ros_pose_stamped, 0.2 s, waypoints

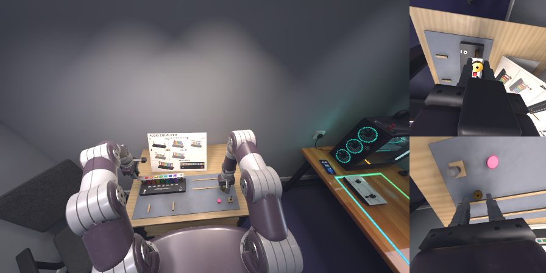R 423 -172 70, -1 0 -100, 0 100 0, 39. L 503 380 166, 0 0 -100, 100 -6 0, 25. Base. Camera 26 -6 928, 71 -6 -70, -9 -100 0
right_pose: {position: {x: 0.4229, y: -0.1724, z: 0.0698}, orientation: {x: 0.001, y: -1.000, z: 0.001, w: 0.003}}
right_gripper: {position: 0.0386}
left_pose: {position: {x: 0.5033, y: 0.3800, z: 0.1658}, orientation: {x: 0.727, y: 0.686, z: 0.002, w: 0.001}}
left_gripper: {position: 0.0246}
base: {forward: 0.0000, left: 0.0000, turn_left: 0.000}

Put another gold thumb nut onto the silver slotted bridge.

right_pose: {position: {x: 0.4226, y: -0.1745, z: 0.0690}, orientation: {x: 0.002, y: -1.000, z: 0.000, w: 0.002}}
left_pose: {position: {x: 0.5034, y: 0.3803, z: 0.1657}, orientation: {x: 0.728, y: 0.685, z: 0.001, w: -0.003}}
left_gripper: {position: 0.0000}
base: {forward: -0.0001, left: 0.0001, turn_left: 0.000}
